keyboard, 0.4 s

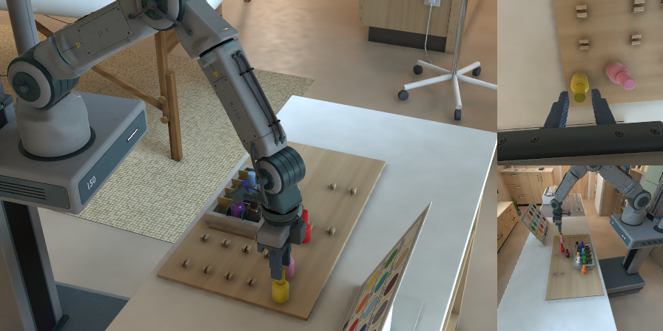R 36 949 1054, 0 100 0, 40 0 92, 32. Base. Camera 1043, -1 56 83, 100 3 0

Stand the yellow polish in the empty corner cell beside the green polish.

> d1 f13 x32
